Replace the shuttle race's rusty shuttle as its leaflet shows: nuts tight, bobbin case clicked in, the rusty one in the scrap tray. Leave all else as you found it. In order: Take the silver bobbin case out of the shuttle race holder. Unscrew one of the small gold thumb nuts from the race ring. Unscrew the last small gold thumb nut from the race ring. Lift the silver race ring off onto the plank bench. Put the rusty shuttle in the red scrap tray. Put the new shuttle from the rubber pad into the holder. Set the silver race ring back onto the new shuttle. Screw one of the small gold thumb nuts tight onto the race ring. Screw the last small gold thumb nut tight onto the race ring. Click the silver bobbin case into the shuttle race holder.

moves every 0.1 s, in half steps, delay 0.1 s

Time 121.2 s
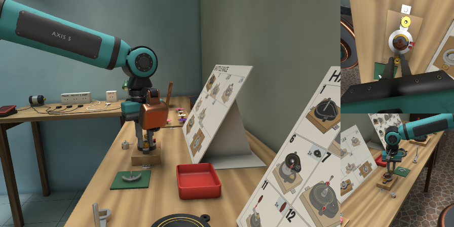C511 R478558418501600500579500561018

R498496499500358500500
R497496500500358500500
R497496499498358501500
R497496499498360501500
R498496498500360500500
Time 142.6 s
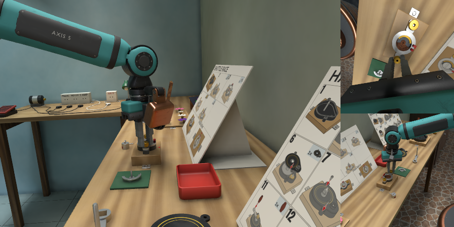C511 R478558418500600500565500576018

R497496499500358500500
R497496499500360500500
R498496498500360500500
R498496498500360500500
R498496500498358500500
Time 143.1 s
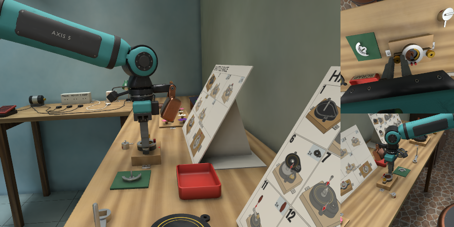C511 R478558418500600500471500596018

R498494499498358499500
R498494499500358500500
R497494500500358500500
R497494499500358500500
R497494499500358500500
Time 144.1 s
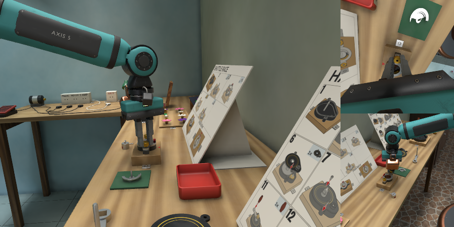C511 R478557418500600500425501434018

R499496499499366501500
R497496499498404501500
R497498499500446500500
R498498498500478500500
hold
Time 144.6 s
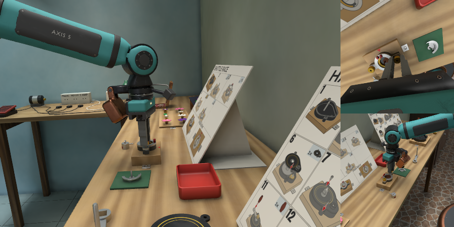C511 R478557418500600500487500401018

hold
hold
hold
R498490498
R496484498
R485480496
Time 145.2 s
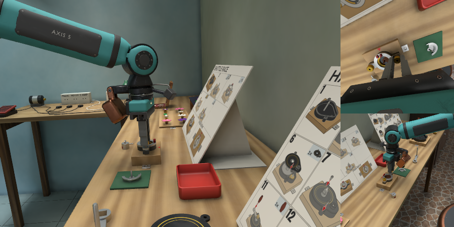C511 R478556418500600500488500401018

R473482491
R460494489500502500500
R456508487
R465522490500502500500
R479528493
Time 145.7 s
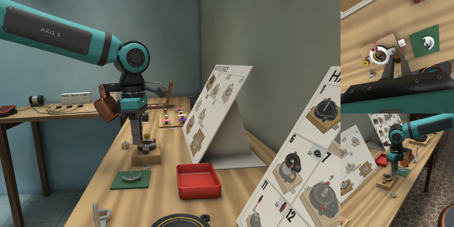C511 R471556416500600500487500401018

R490522497
hold
R496502499
hold
hold
R498506498
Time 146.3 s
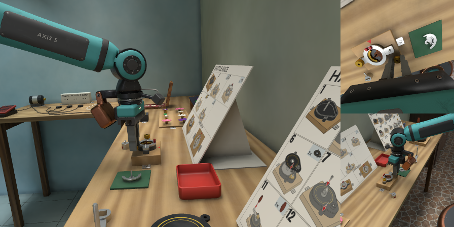C511 R470559416500600500487500401018

R498514500
R498518500
R500516500500502500510
hold
R498504498
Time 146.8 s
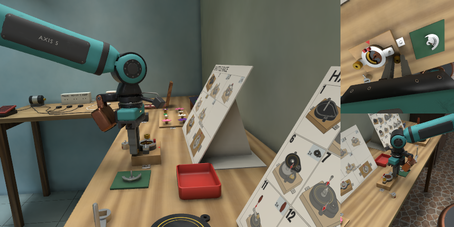C511 R470563416500600500487500401027

hold
hold
hold
R498480498
R498464498500504500500
R498456500502532500500
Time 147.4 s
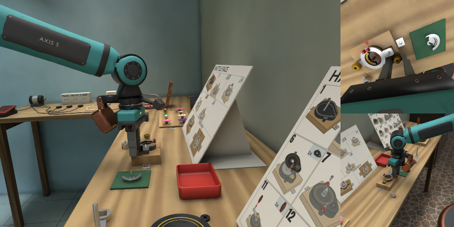C511 R470562416500600500486500401028

R501458504502564498500
R502468510500596500500
R502476514500614500500
R504482518500624500500
R503486519502628499500
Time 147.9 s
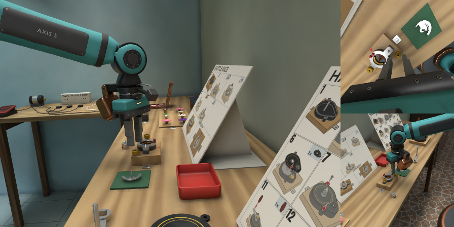C511 R471555418500600500437500422028

R504488518501630499500
R503492520500630500500
R504492520500630500500
R503494521502628500500
R503494520502628498500
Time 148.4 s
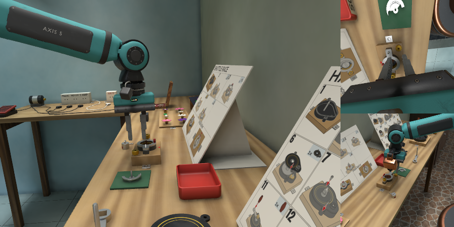C511 R472554422500600500400500502028

R502494522502630500500
R504494522500630500500
R505496522500630500500
R506496521500630500500
R504494520501630499500
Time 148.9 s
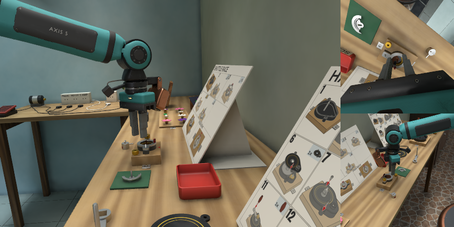C511 R473553427500600500441500581028

R504494521501630498500
R503496520500628500500
R504496523500628500500
R504498522500630500500
R504496522500630500500
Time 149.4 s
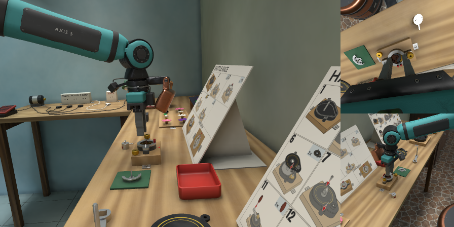C511 R474553431500600500528500596028

R504496520500630500500
R504494521500630500500
R503496521500628500500
R504496521500628500500
R505498522500630500500
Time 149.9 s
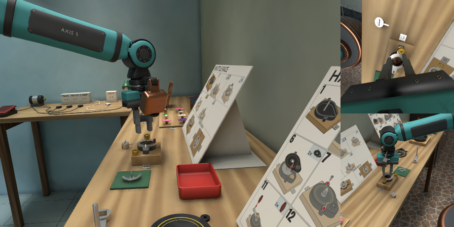C511 R475552436500600500593500536028

R505502520500630500500
R504504517502624500500
R501504510502588500500
R499500504502550499500
hold
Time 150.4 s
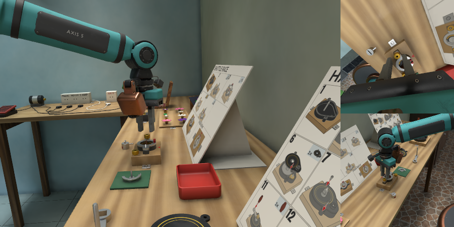C511 R477553439500600500591500458028

R497498499500506500500
hold
hold
hold
R499508498
R499520498
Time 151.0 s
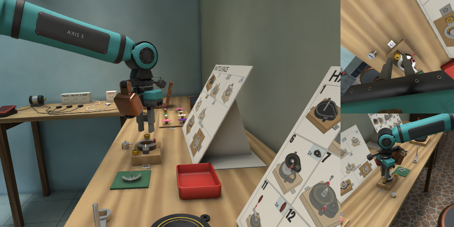C511 R477554439500600500589500453028

R499526498
R497524499
R497514499
hold
hold
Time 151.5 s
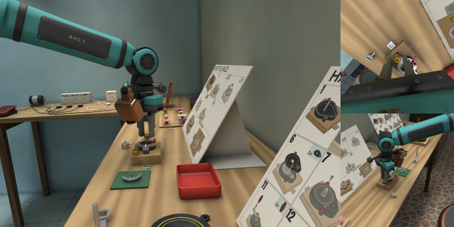C511 R477558439500600500589500454028

R499498498500500500472
hold
R497498499
hold
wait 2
R497498499500456500500
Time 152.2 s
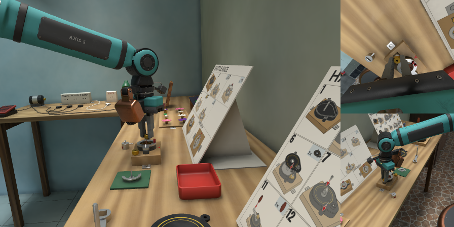C511 R477558439500600500589500454018

R497498499500410500500
R497498499500376500500
R498498499500364500500
R498498498500360500500
R498498498500360500500
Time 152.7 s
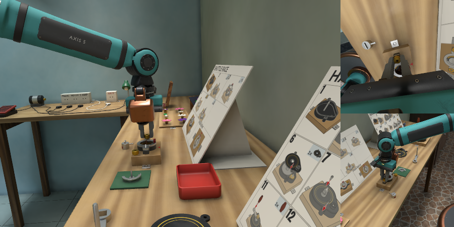C511 R477558439500600500598500519018

R496498499500358500500
R496498498500358500500
R497498497500358500500
R497498500499360498500
R497498499499360498500
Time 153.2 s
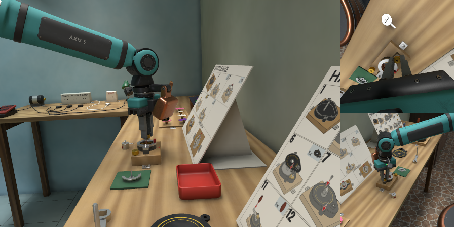C511 R477558439500600500537500593018

R498498499500358500500
R496498498500358500500
R496498498500358500500
R496498499500358500500
R497498498500358500500
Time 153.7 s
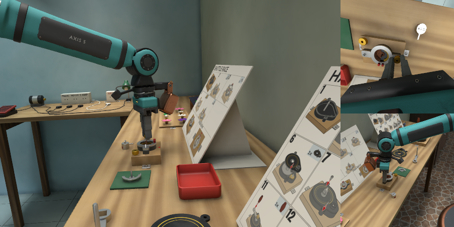C511 R477558439500600500442500581018

R497498497500358500500
R496498498500360500500
R496498497500360500500
R498498499500360500500
R498498498500358500500
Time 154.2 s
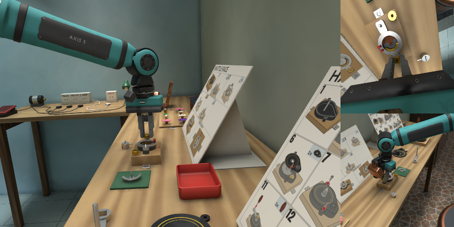C511 R477558439500600500400500495018

R498498498500358500500
R496498499500358500500
R497498498500358500500
R497498497499358499500
R497498500499366498500
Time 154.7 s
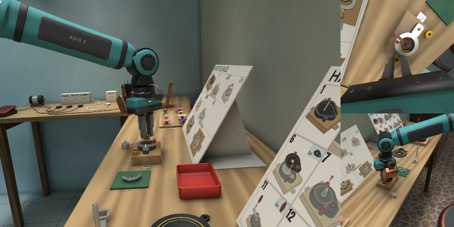C511 R477558439500600500450500413018

R497498499500404500500
R498498499500446500500
hold
hold
hold
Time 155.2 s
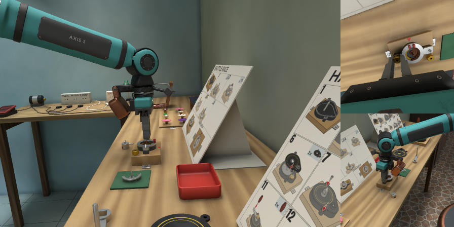C511 R477558439500600500501500400018

hold
R498498498500500500510
R498498498500500500507
hold
hold
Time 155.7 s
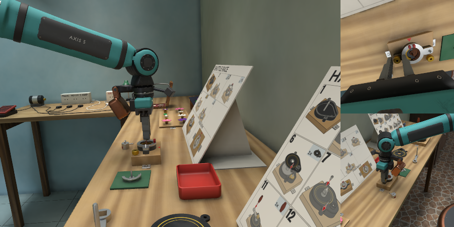C511 R477558439500600500501500400025

R498498500500524500500
R498498500500566500500
R498498498500606500500
R498496498500630500500
R498496499500638500500
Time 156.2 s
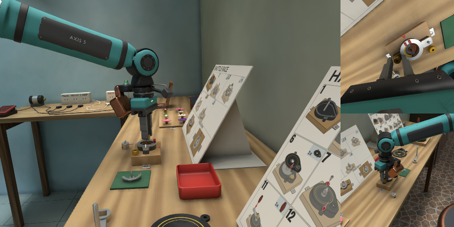C511 R477559439500600500455500411025

R497496499500640500500
R497498500502640499500
R498498499501642498500
R497496498501642498500
R499496497500642500500
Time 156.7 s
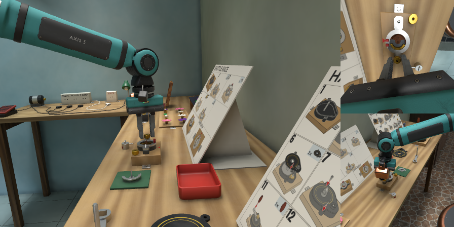C511 R477558439500600500401500489025

R498496498500642500500
R498498498500642500500
R498498499500640500500
R497498499500640500500
R497496500502640499500
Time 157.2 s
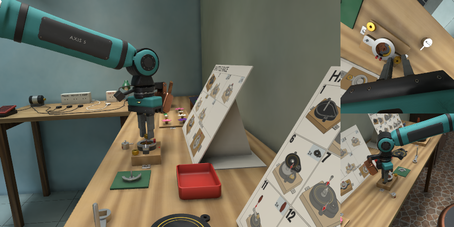C511 R477558439499600500437500578025

R498496499501642498500
R498496499500642500500
R498498499500642500500
R498498500498642500500
R498498498498642500500
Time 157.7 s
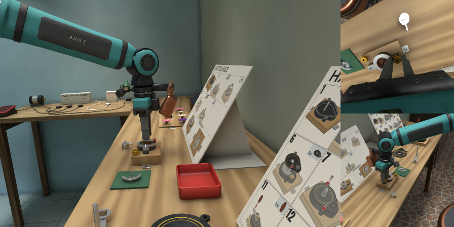C511 R477558439500600500532500595025

R497496499500640500500
R499496498500640500500
R499496499500640500500
R498498499500642500500
R498498499500642500500
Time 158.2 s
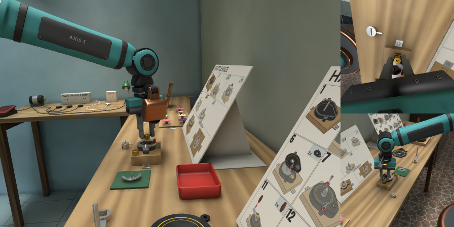C511 R477558439500600500597500525025

R496498499500642500500
R498496498500618500500
R498496498500574500500
hold
R497498499500512500500
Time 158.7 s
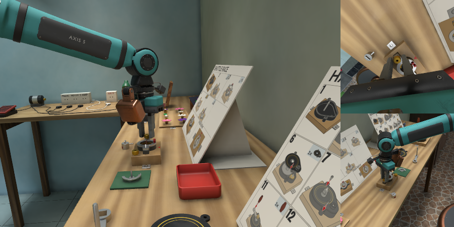C511 R477558439500600500589500455025

R497498499500504500475
hold
hold
hold
R497496499500474500500
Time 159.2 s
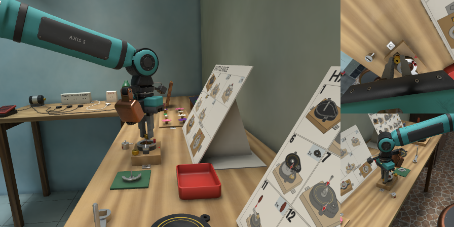C511 R477558439500600500588500453018

R497496499500432500500
R497496499500394500500
R497496499500372500500
R498496498500364500500
R498496500500360500500
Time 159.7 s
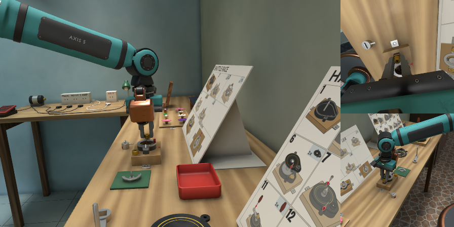C511 R477558439500600500598500519018

R498496500500358500500
R496496498500358500500
R496496499500358500500
R496496499500358500500
R497496499500358500500
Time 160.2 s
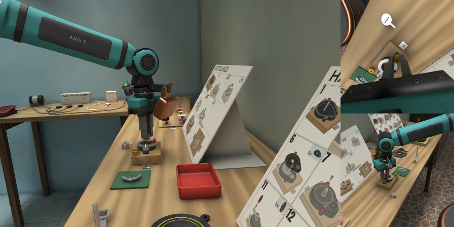C511 R477558439500600500537500593018

R497496499500358500500
R496496499500360500500
R496496498500360500500
R496496499500360500500
R496496498500358500500
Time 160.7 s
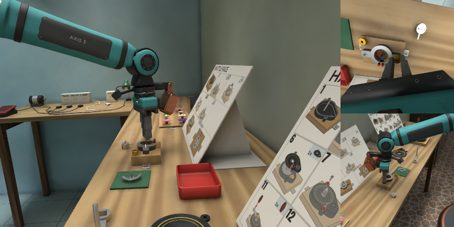C511 R477558439500600500442500582018

R497496498500358500500
R497496497500358500500
R496496498500358500500
R497496497500358500500
R498496498500358500500
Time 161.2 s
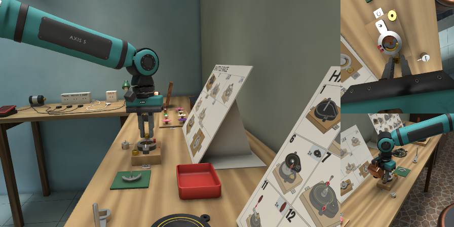C511 R477558439500600500400500495018

R498496498500360498500
R497496497500360498500
R496496498500358500500
R497496498500358500500
R497496497500358500500
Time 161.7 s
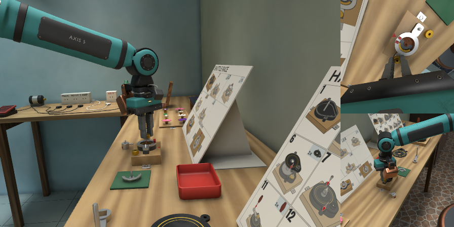C511 R477558439500600500450500413018

R499496498500382500500
R497496499500426500500
hold
R498496498500488500500
hold
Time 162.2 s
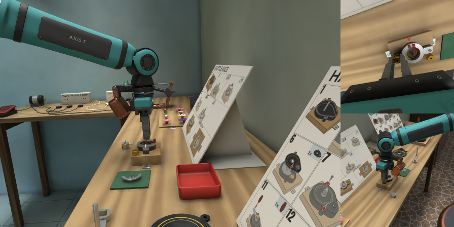C511 R477558439500600500500500400018

hold
hold
R498496498500500500510
R498496498500500500507
hold
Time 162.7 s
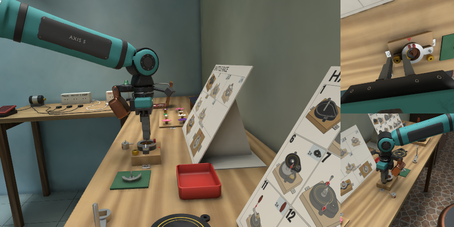C511 R477558439500600500501500400025

hold
R498498500500508498500
R498498500500544498500
R498498498500586500500
R498498498500620500500
